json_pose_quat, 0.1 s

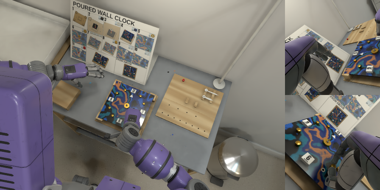R 410 -113 49, 7 2 -100, 99 15 7, 1, tips 18 34 106, 19 56 108, 7 44 67, -10 41 60. L 512 100 139, 21 -31 -93, -53 76 -37, 96, tips 15 9 124, 21 -102 125, 4 -102 125, -12 -103 122. Base. Camera 152 -238 1033, 37 11 -92, 28 -96 0
{"right": {"position": [0.410, -0.113, 0.049], "rotation": [0.022, 0.650, 0.759, 0.029], "gripper": 0.001, "thumb": [0.018, 0.034, 0.106], "index": [0.019, 0.056, 0.108], "middle": [0.007, 0.044, 0.067], "ring": [-0.010, 0.041, 0.060]}, "left": {"position": [0.512, 0.100, 0.139], "rotation": [0.058, -0.294, 0.937, -0.182], "gripper": 0.096, "thumb": [0.015, 0.009, 0.124], "index": [0.021, -0.102, 0.125], "middle": [0.004, -0.102, 0.125], "ring": [-0.012, -0.103, 0.122]}, "base": [0.000, 0.000, 0.000]}

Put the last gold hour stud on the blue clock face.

{"right": {"position": [0.408, -0.104, 0.041], "rotation": [0.021, 0.650, 0.759, 0.028], "thumb": [0.018, 0.036, 0.105], "index": [0.020, 0.053, 0.106]}, "left": {"thumb": [0.015, 0.008, 0.124], "index": [0.021, -0.102, 0.126]}}
